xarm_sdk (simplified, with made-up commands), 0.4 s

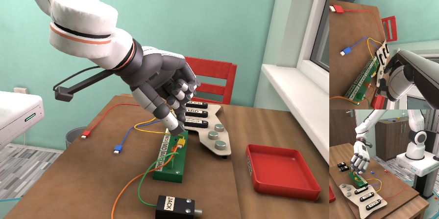R 625 -3 851, 66 1 -75, -1 100 0, 9, tips 25 45 155, 25 89 156, 9 62 105, -14 57 93, -30 55 85. Base. Camera 645 -515 1106, -12 91 -40, 99 15 6
arm.set_servo_cartesian([624.8, -2.9, 851.0, 179.6, 41.2, -179.5])
arm.set_gripper_position(56)
arm.move_thumb(24.6, 45.1, 154.8)
arm.move_index(24.9, 88.7, 156.4)
arm.move_middle(8.7, 61.9, 105.2)
arm.move_ring(-14.1, 57.0, 93.4)
arm.move_little(-30.1, 55.5, 84.8)
base.move(0.0, 0.0, 0.0)

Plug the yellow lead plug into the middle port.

arm.set_servo_cartesian([624.5, 4.4, 852.2, 181.4, 35.0, -166.1])
arm.set_gripper_position(57)
arm.move_thumb(24.7, 44.8, 154.0)
arm.move_index(24.7, 88.8, 156.3)
arm.move_middle(8.6, 62.3, 105.4)
arm.move_ring(-14.2, 57.8, 93.0)
arm.move_little(-29.8, 55.3, 84.1)
